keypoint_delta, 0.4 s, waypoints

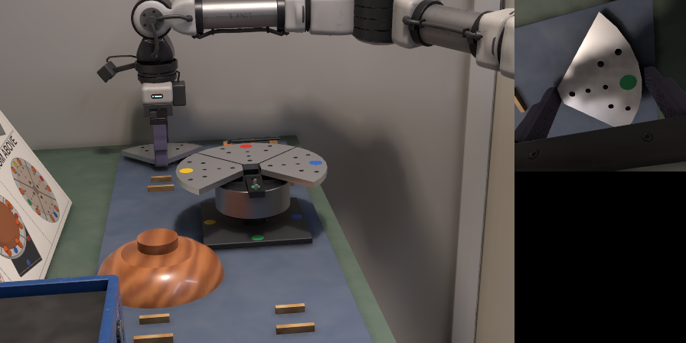R -173 417 1248, -1 100 1, -10 -1 100, 95. Camera 446, -1 35 94, 100 3 0

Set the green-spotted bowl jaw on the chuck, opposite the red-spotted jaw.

R500496500498501517502501483
